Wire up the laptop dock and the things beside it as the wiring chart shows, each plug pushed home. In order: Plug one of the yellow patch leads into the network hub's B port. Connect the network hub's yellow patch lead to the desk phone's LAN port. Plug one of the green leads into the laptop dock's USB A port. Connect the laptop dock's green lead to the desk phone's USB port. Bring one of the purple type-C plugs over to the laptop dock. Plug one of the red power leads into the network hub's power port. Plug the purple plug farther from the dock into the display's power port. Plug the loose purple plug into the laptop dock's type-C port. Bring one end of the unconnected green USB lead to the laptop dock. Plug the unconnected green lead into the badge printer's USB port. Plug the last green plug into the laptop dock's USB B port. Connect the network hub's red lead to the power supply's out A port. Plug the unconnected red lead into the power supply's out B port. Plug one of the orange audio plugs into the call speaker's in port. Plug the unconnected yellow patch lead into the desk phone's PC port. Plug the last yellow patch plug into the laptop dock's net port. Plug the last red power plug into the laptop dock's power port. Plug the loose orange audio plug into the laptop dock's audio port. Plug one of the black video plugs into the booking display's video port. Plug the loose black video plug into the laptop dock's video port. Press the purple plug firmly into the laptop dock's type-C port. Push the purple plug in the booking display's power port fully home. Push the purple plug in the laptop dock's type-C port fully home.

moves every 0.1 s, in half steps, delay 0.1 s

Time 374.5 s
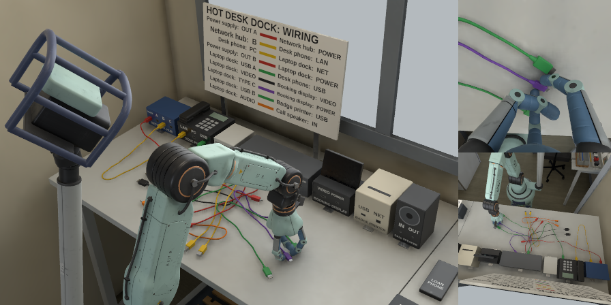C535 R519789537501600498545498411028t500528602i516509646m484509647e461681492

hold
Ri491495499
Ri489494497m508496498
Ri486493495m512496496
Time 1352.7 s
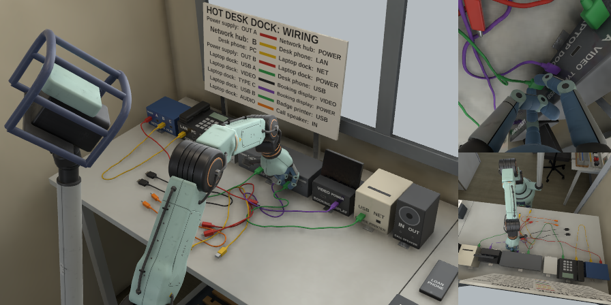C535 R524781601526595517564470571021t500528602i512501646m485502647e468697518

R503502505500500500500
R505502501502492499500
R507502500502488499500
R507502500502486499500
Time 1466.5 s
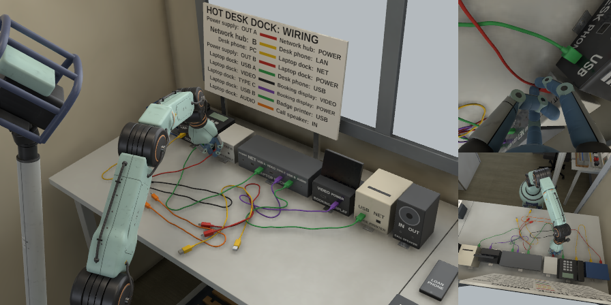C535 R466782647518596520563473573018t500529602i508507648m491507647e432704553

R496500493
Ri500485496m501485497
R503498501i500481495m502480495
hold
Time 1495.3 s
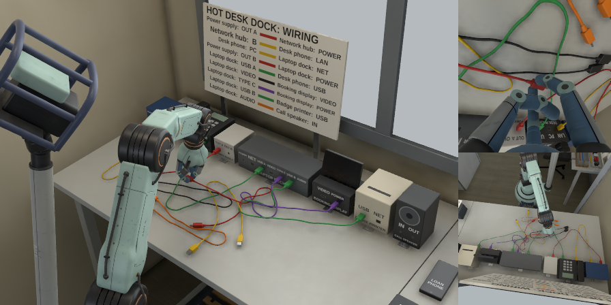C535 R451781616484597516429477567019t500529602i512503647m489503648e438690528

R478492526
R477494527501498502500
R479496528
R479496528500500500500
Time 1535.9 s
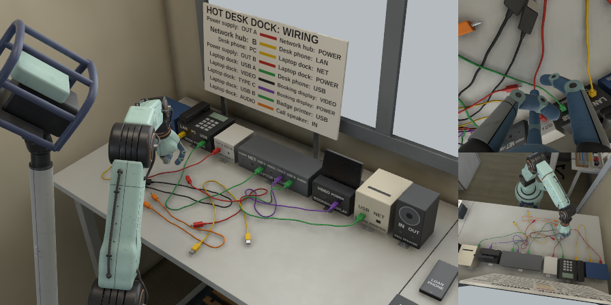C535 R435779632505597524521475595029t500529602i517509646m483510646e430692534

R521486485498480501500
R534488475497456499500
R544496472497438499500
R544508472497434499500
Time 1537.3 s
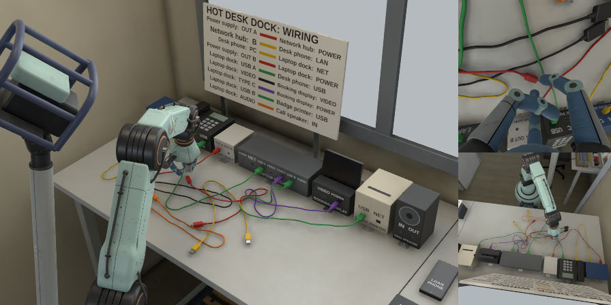C535 R447782624491597521463478590029t500529602i517509646m483510646e436691531

R503502498
R504506495
R506508494500502500500
R506506494
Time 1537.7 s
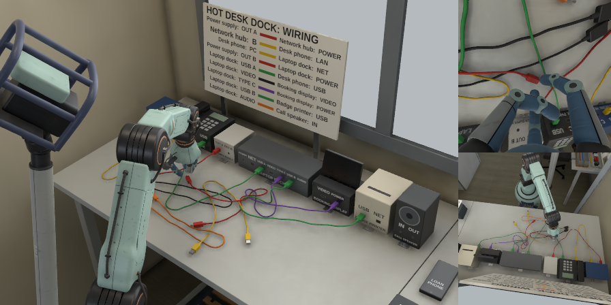C535 R447783623491597521463478590029t500529602i517509646m483510646e436691531

R506506494500502500500
R506508494
R506508494
R505506497500502500500
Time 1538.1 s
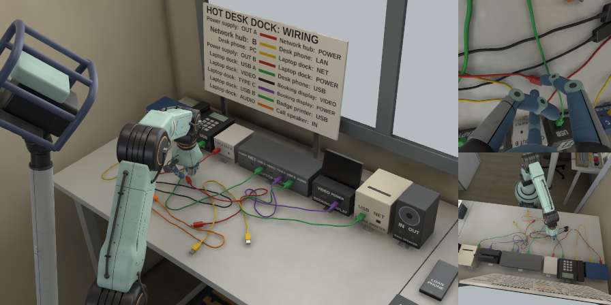C535 R449785622491597521464478591029t500528602i517509646m483510646e437691531

R503508498
R500510500
R500510500
R499512498
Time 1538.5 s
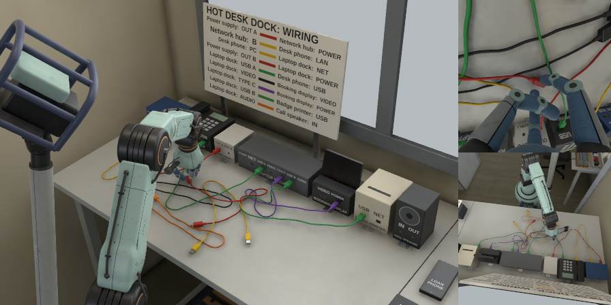C535 R449787622492597521465478591029t500529602i517509646m483510646e437691531

R499512498
R500512500
R501510502
R500510500
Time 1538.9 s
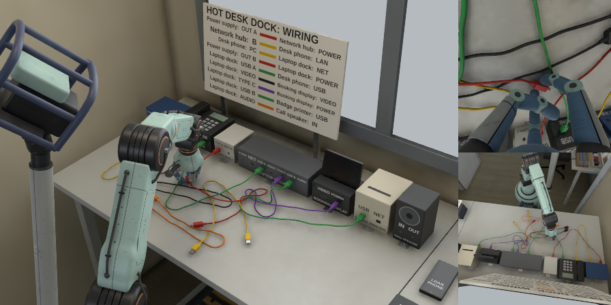C535 R449789621492597521465478591029t500528602i517509646m483510646e437692531

R500500500
Ri499500501m500500501
Rm501500501
hold
hold
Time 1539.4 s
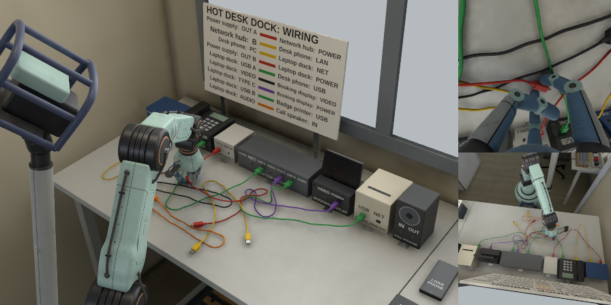C535 R449789621492597521465477591029t500529602i517509647m483510647e437692532

Rm501499500
hold
R500500500i501501499m501499499
R500498500
Rm500500498
Ri500500501m499500500
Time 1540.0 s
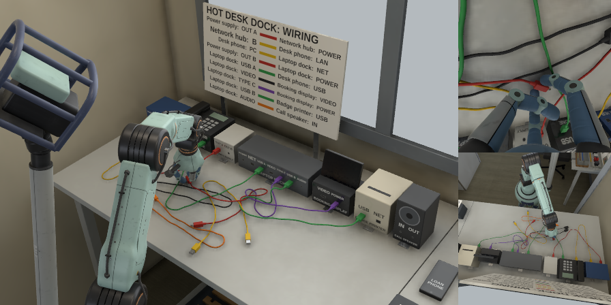C535 R449789621492597521465478591028t500529602i517510646m485509646e437692532

hold
Rm499501501
hold
Ri492495499m508496500
hold
Rm507496500
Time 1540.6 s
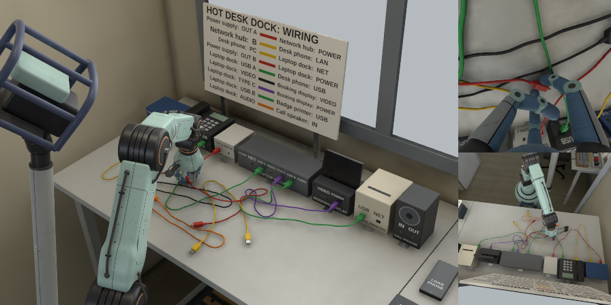C535 R449789621492597521465478591026t500529602i515509647m485509647e437692532

Ri493496499m508496499
Ri489495497m511495497
Ri485494496m514494495
Ri482494493m517494492
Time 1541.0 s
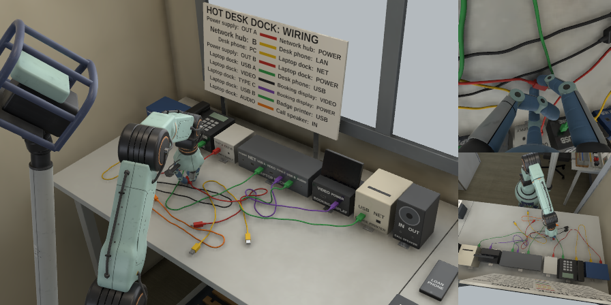C535 R449789622492597521465477591021t500528602i513506648m488506649e437692531

Ri479494490m519494490
Ri479496488m521496488
hold
hold
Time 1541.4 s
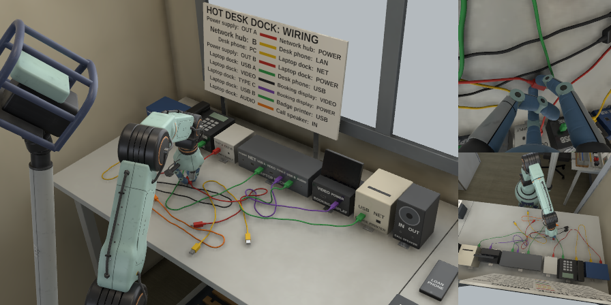C535 R449789622491597521465477591019t500529602i511504649m488503648e437692531

hold
R496496505500494500500
R493490511500488500500
R490486515500486500500
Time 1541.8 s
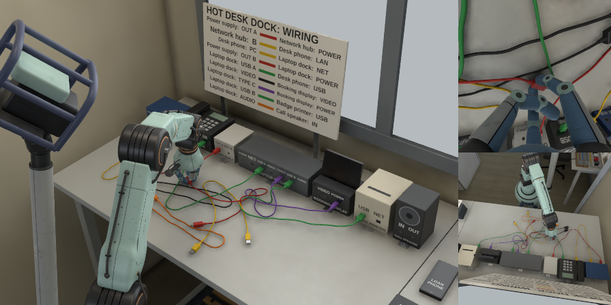C535 R449788622491597521463477590019t500529602i511503648m488503648e437692532

R488486516499484498500
R486486520499484498500
R483488522500484500500
R478492522501484502500
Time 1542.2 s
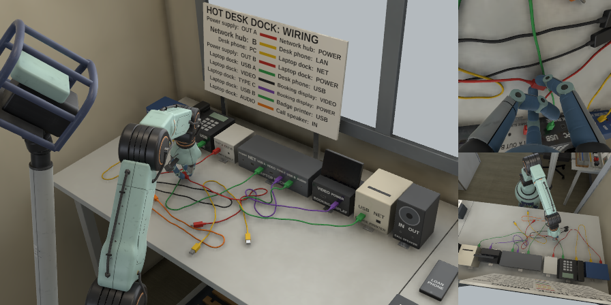C535 R446785626489598519453478585019t500529602i511503648m488503648e437693534

R476494523500486500500
R476498523500486500500
R476502523500486500500
R475502521500488500500
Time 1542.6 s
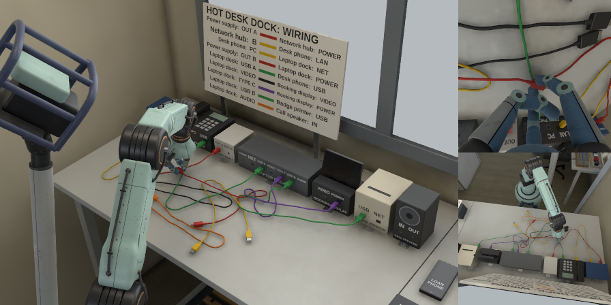C535 R441784630487598518444478580019t500528602i511503648m488503648e436696538

R476502519503490501500
R480504517503490501500
R483504515500492500500
R489502509
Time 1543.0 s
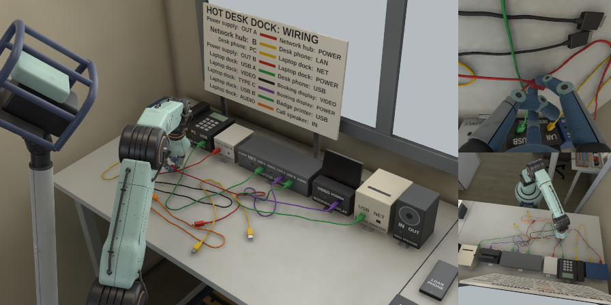C535 R436785635485597517437477574019t500529602i511503648m488503648e434699542

hold
hold
hold
hold
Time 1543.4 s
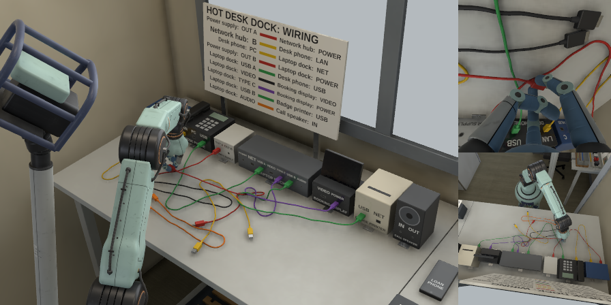C535 R435785636485597517436478573019t500529602i511503648m488503648e434700543

hold
hold
R498500504500498500500
R492500507
R489500509500496500500
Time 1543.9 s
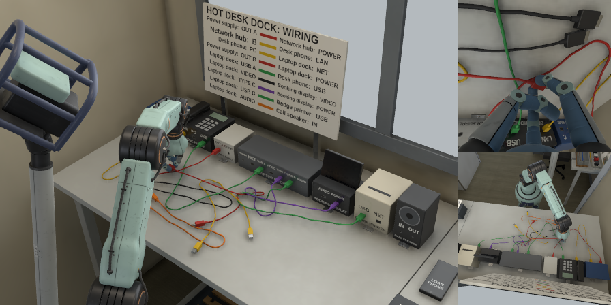C535 R435785636485597517435478573019t500529602i511503648m488503648e434700543

R487500510
R485498511500496500500
R485498511
R484500512501496502500
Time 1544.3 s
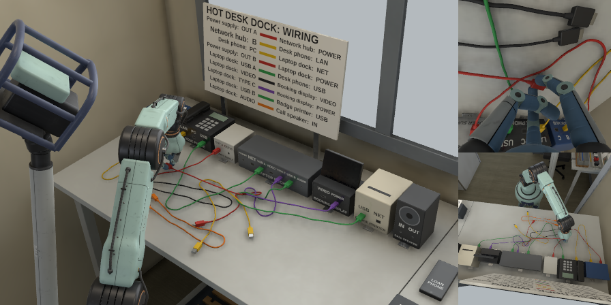C535 R432784638485598516433478571019t500529602i511503648m488503648e433701545

R484500512501496502500
R485498511500496500500
R489498509
R489500509500498500500
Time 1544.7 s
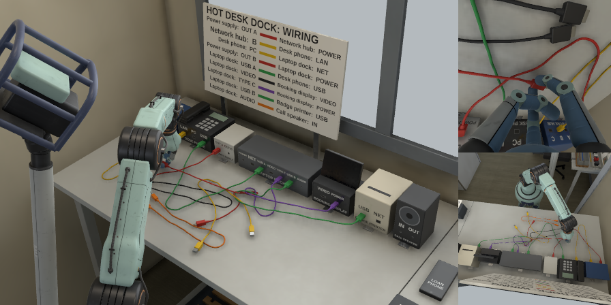C535 R429784641484597516431478569019t500529602i511503648m488503648e432703547

R491500508500498500500
hold
R498500501
R498500501
hold
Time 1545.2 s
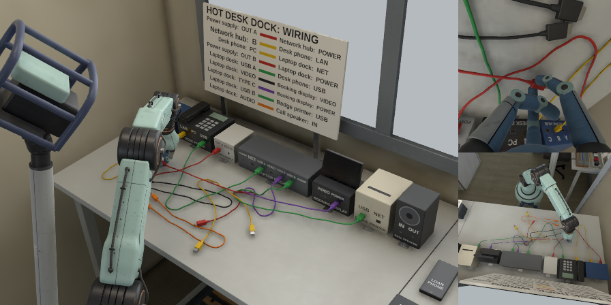C535 R427784642484597516430478568019t500529602i511503648m488503648e431704548

hold
hold
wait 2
R504498495500506500500
R511498491500514500500
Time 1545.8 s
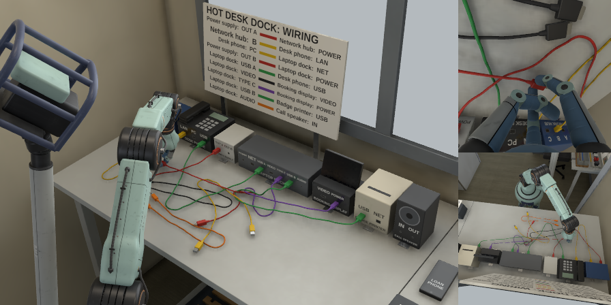C535 R427784642484597516430478568019t500529602i511503648m488503648e431704548

R514498487500518500500
R514496487500520500500
R514496487500520500500
R516496488500522500500
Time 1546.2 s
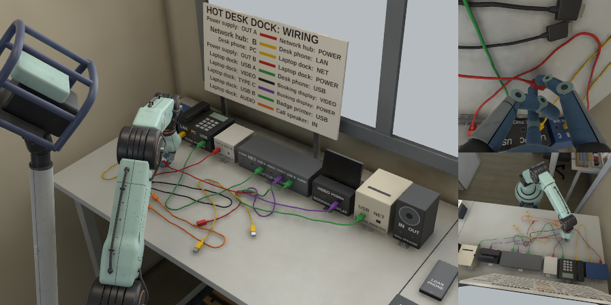C535 R430784640486597517440478577019t500529602i511503648m488503648e432701545

R518496487500524500500
R518496487500524500500
R518496487500524500500
R520496486500524500500
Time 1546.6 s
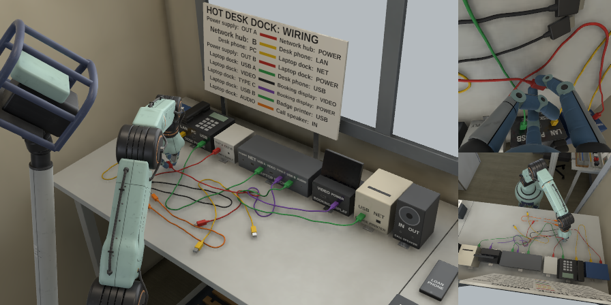C535 R434783637489597520454477586019t500528602i511503648m488503648e432698541

R521496485500526500500
R521496488499526498500
R522496490499526498500
R523496489500526500500
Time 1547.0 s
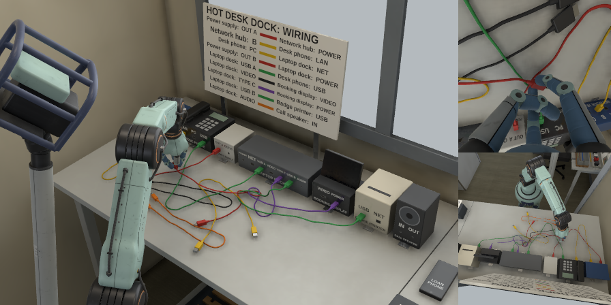C535 R438782634494597521472478593019t500529602i511503648m488503648e433696538

R524494490500526500500
R523494491500528500500
R523496491500528500500
R523496491500530500500
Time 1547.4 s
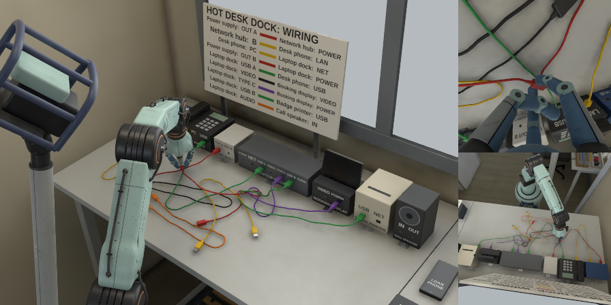C535 R443781632498597522491478597019t500529602i511503648m488503648e434694536

R522496494500532500500
R520498495500534500500
R520498495500536500500
R519500496502538499500
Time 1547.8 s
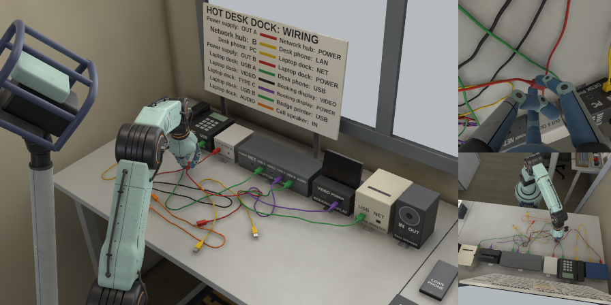C535 R448780630503597522515478596019t500529602i511503648m488503648e434693535

R516500495502542499500
R513502495500544500500
R514502496500548500500
R512502497500548500500
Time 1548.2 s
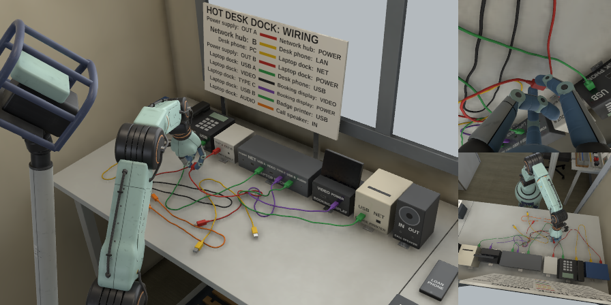C535 R452780629510597520545477586019t500529602i511503648m488503648e434693534

R511502498500546500500
R511502498500544500500
R512502497500540500500
R513502499500536500500
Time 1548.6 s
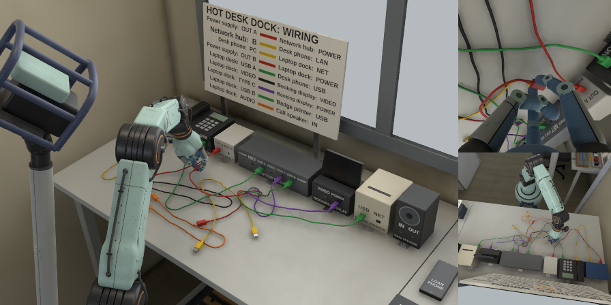C535 R455781628517597515572477565019t500528602i511503648m488503648e434694536

R516500500500530500500
R516498500500522500500
R519496501500512500500
R522494501500506500500
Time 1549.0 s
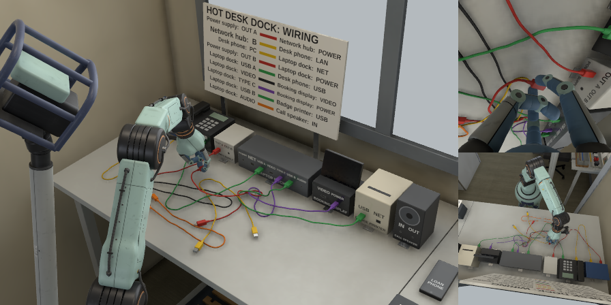C535 R459781628520597511585477547019t500529602i511503648m488503648e434696538

R524492502500498500500
R526490501500490500500
R526490501499484498500
R527488503499478498500
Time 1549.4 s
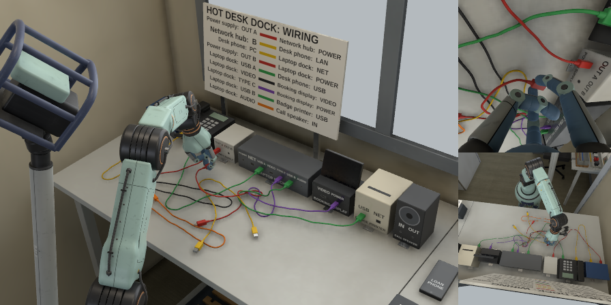C535 R464779628519597511585478548019t500529602i511503648m488503648e436697539

R530486503500476500500
R530486503500476500500
R527488503500476500500
R525488504500476500500
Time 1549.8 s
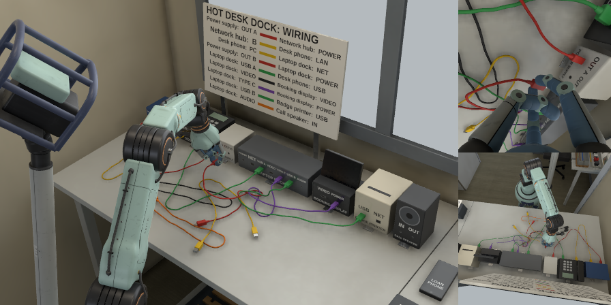C535 R470776629518597514575477562019t500529602i511503648m488503648e438697538

R526488501500480500500
R522490501500482500500
R513494502
R505498501
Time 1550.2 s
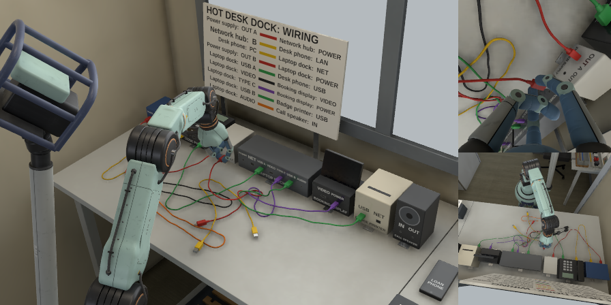C535 R475774630515597517564478573019t500529602i511503648m488503648e441697537

hold
hold
hold
hold
R497504506502500499500
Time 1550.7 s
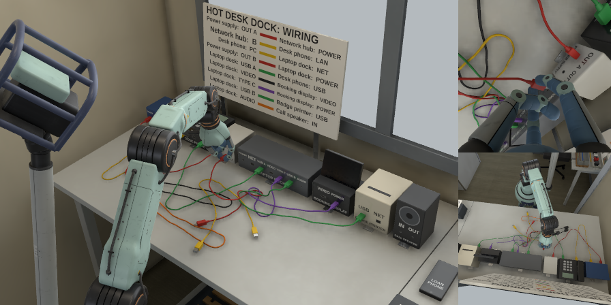C535 R476773630515597517563477574019t500528602i511503648m488503648e441697538

R492510514504500495500
R489516518504500495500
R490516519506500494500
R494516522506500494500
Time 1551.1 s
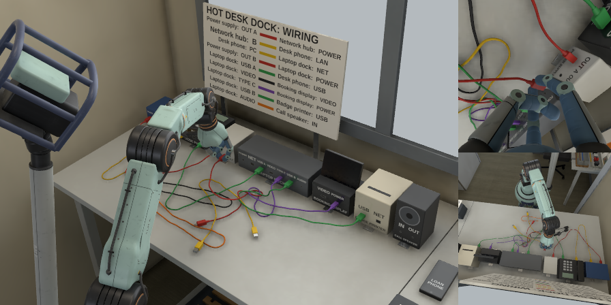C535 R475776632517597519563474574019t500529602i511503648m488503648e440698539

R492518523507500496500
R497520523505500497500
R500518521
R502514520
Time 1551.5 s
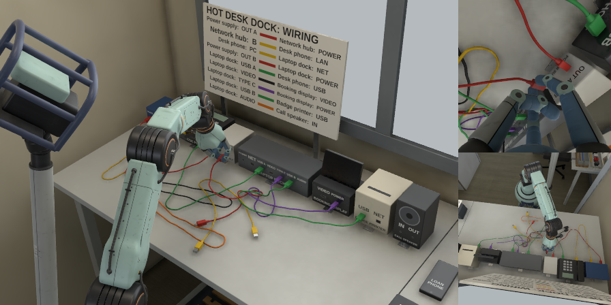C535 R474780637520595523562469572019t500528602i511503648m488503648e440700541

R502512515
R501506509
hold
hold
